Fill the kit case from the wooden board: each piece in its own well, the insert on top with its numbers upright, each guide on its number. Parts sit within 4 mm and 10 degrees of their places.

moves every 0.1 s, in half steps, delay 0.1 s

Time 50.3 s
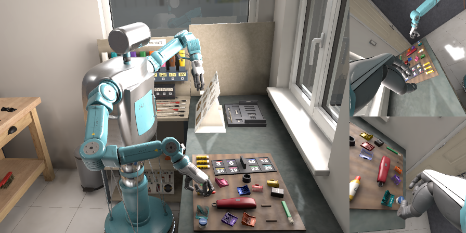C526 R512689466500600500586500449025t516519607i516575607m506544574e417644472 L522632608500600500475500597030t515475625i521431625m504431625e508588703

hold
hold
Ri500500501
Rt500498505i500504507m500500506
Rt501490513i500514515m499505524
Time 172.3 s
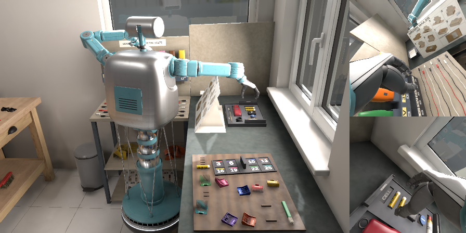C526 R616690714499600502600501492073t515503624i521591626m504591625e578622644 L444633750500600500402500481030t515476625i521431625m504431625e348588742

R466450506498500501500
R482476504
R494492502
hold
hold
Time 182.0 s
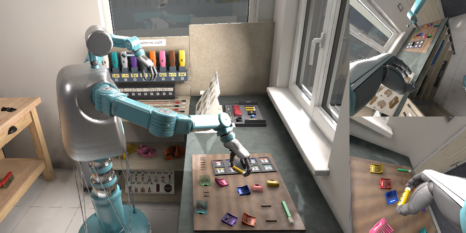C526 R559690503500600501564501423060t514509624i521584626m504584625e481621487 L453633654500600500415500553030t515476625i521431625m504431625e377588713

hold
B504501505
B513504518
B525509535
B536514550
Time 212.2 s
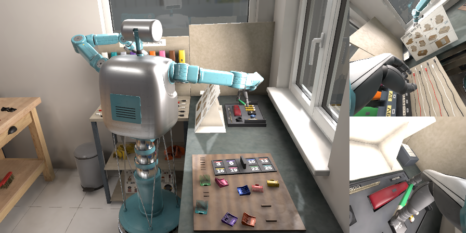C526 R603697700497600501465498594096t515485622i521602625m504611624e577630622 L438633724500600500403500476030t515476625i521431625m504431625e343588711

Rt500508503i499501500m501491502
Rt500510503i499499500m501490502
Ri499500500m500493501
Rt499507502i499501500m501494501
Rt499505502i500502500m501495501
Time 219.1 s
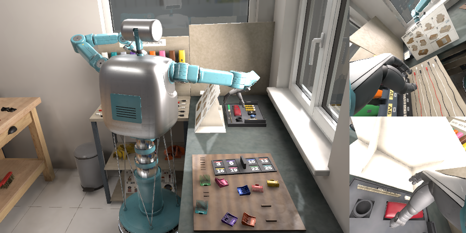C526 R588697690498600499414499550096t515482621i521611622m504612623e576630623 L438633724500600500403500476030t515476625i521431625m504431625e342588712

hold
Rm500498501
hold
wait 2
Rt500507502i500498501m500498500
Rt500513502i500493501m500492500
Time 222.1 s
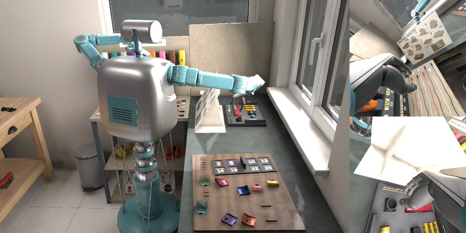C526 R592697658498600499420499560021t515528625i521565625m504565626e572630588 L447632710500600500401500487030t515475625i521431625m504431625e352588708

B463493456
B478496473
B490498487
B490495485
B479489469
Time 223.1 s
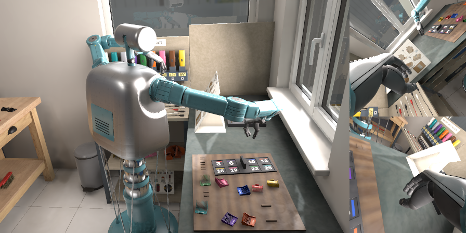C526 R590697580498600500441499580021t515528625i521565625m504565626e554630524 L467632671500600500401500516030t515476625i521431625m504431625e374588697

B489495484
hold
hold
hold
hold
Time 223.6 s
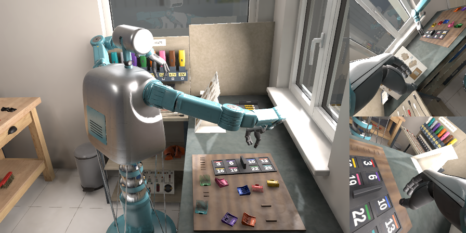C526 R588697564498600500446499584021t515528625i521565625m504565626e548630509 L470633663500600500403500522030t515476625i521431625m504431625e379588694

hold
hold
R489502493500484500500
R478504485500468500500
R468506475500448500500
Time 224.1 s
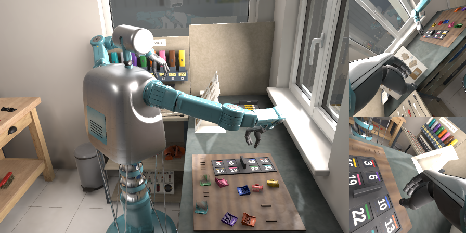C526 R587697563498600500442499582021t515528625i521565625m504565626e548630510 L470633662500600500403500522030t515476625i521431625m504431625e379588694

R466506470499432498500
R468506465501422497500
R471506461502420499500
R468508452500422500500
R464510447500428500500e496490484
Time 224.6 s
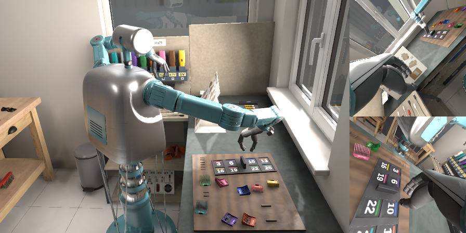C526 R579698555500600500406500535021t515528625i521565625m504565626e549632512 L470633662500600500403500522030t515476625i521431625m504431625e379588694

R470520458500450500500
R481528477500474500500
R492522490498490501500
hold
hold
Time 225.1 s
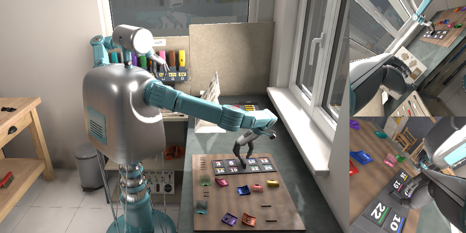C526 R573703546500600500400500496021t515528625i521565625m504565626e548631509 L470633662500600500403500522030t515476625i521431625m504431625e379588694

hold
R500514500
R500530500
R500536500
R501530502
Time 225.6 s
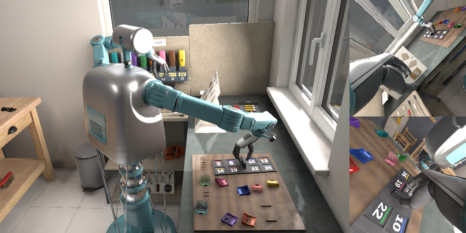C526 R573707546500600499400500497021t515528625i521565625m504565626e548633510 L470633662500600500403500522030t515476625i521431625m504431625e379588694

R500518500
hold
hold
Rt500504500i500497500m500497500
Rt500506500i500495500m500494500
Rt500506500i500495500
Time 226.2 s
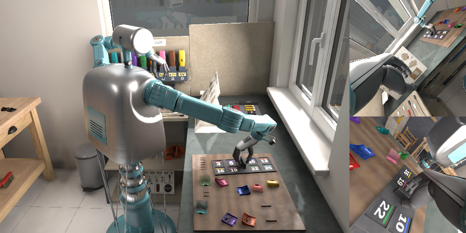C526 R573710546500600499400500497018t515530625i521563625m504563626e548634512 L470633662500600500403500522030t515476625i521431625m504431625e379588694

Rt500506500i500495500m500494500
Rt500505500i500495500m500494500
Rt500500499m500499500
Rt501507497i500496498m500497498
Rt501515495i499493497m500496497
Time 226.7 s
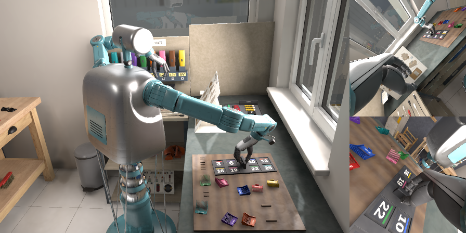C526 R573710546500600499400500497009t515534625i521558626m504558627e548634512 L470633662500600500403500522030t515476625i521431625m504431625e379588694

Rt502520493i499491496m500494497
hold
Ri500490496
Rt502517494
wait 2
R500476500
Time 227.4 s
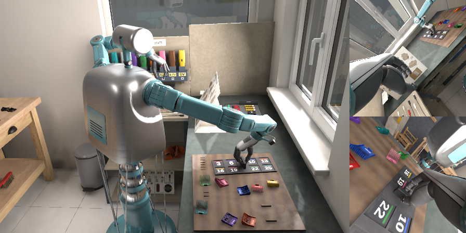C526 R573710546500600499400500497007t515536624i522558625m504558626e548635512 L470633662500600500403500522030t515476625i521431625m504431625e379588694

R501450504500504500500
R514426521500520500500
R525418540500540500500
R541438566502564499500
R551466582500582500500e512496534
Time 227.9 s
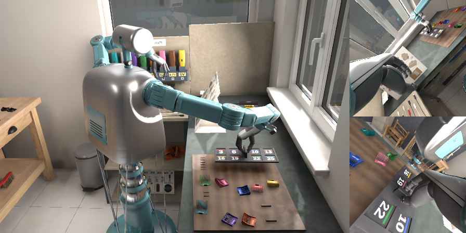C526 R577695552500600499401500517007t515536624i522558625m504558626e548630510 L470632662500600500403500522030t515476625i521431625m504431625e379588694

R556488580501590502500e511500532
R559496568500592500500
R560500549499594498500
R560500536501594497500
R560498525501594497500
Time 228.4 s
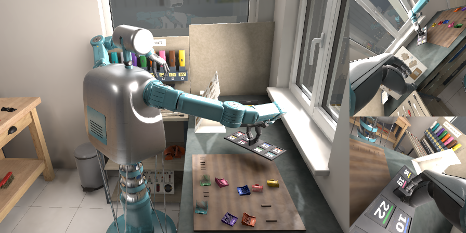C526 R591693569499600499445500583007t515536624i522558625m504558626e550630516 L470633662500600500403500522030t515476625i521431625m504431625e379589694

R559500517502590499500
R550498510502574499500e493488475
R536500504501552497500
R518500502501528497500
hold
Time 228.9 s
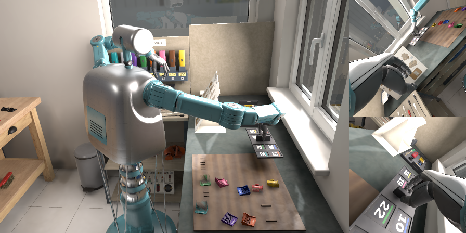C526 R604693573499600500506500600007t515536624i522558625m504558626e549629510 L470632662500600500403500522030t515476625i521431625m504431625e379588694

hold
R499498498
hold
B504502504
B515509516
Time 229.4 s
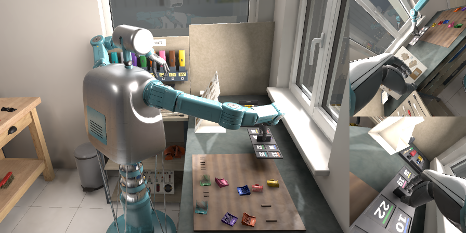C526 R604693574500600501507499600007t515536624i522558625m504558626e549629510 L470632662500600500402500522030t515476625i521431625m504431625e379589694

R501500504 B528518531
Rm501493497 B538524543
B542527547
B538525543
B528518532
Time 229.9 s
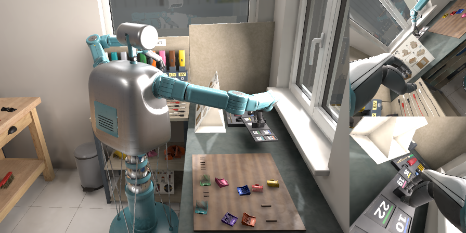C526 R607693622499600500492500600007t515536624i522558625m504558626e561629551 L461633690500600500400500507030t515476625i521431625m504431625e366589707

B515509517
B509504510
B516506517
B531512532
B543517544
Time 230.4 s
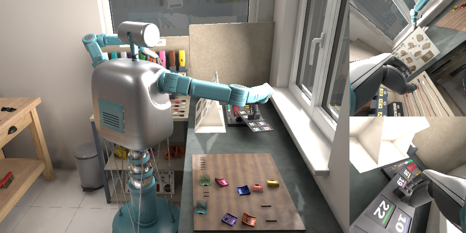C526 R607693640500600501486499599007t515536624i522558625m504558626e565629565 L457632699500600501400500501030t515476625i521431625m504431625e362588711

B547519547
B542517542
B531512531
B515506515
hold
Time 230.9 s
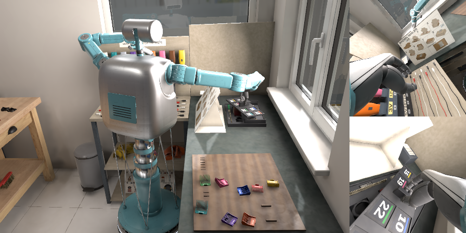C526 R603693690499600500471500596007t515536624i522558625m504558626e574629611 L447633726500600500401500486030t515476625i521431625m504431625e350589722

hold
hold
hold
hold
hold
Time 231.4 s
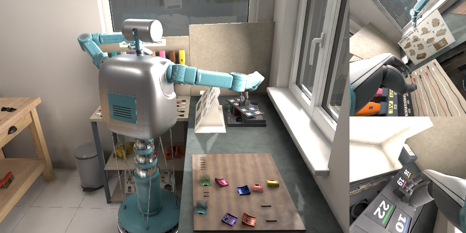C526 R604693688499600500471499596007t515536624i522558625m504558626e574629609 L447633725500600500401500486030t515476625i521431625m504431625e351589722

hold
hold
R517498507500514500500
R538498510502532499500
R560502514501546497500
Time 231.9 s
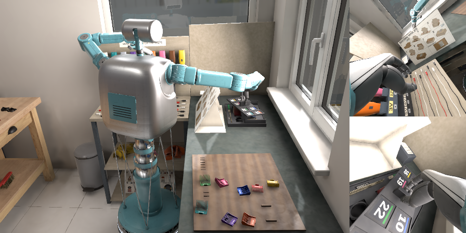C526 R607693690499600501482499598007t515536624i522558625m504558626e574629610 L447633725500600500401500486030t515476625i521431625m504431625e351589722

R572510517501552497500
R554520515501538497500
R527528510499518498500
R510522503499506498500
hold
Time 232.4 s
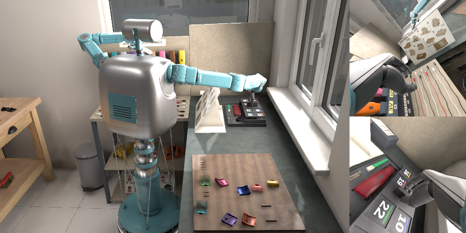C526 R618698692501600501508499600007t515536624i522558625m504558626e573632616 L447633725500600500401500486030t515476625i521431625m504431625e351589722

hold
hold
hold
R498500501
R498504501
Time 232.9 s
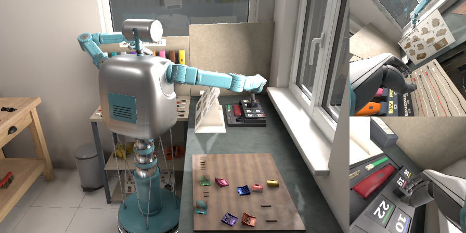C526 R618698692501600501509499600007t515536624i522558625m504558626e573632616 L447633725500600500401500486030t515475625i521431625m504431625e351589722

R500506500
R500506500
R500508500
R500508500
R500508500
